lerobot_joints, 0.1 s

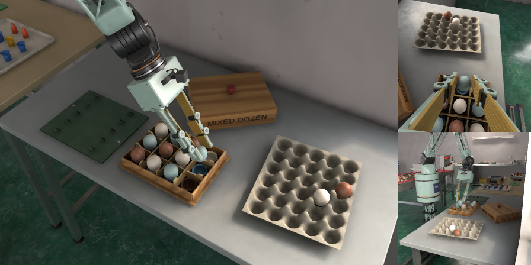R joints 28 48 106 -78 30 -49, 708 -546 113, 2 -56 -83, -100 -3 0, 39. Torso joints 230. Base. Camera 128 -903 876, 59 36 -72, 53 -85 1
{"j1.pos": 28.0, "j2.pos": 48.4, "j3.pos": 105.9, "j4.pos": -77.8, "j5.pos": 29.8, "j6.pos": -48.8, "grip.pos": 22, "t1.pos": 229.6, "forward.pos": 0.0, "left.pos": 0.0, "turn_left.pos": 0.0}

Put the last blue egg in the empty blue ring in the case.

{"j1.pos": 28.0, "j2.pos": 49.7, "j3.pos": 105.8, "j4.pos": -79.9, "j5.pos": 29.5, "j6.pos": -46.4, "grip.pos": 20, "t1.pos": 229.6, "forward.pos": 0.0, "left.pos": 0.0, "turn_left.pos": 0.0}
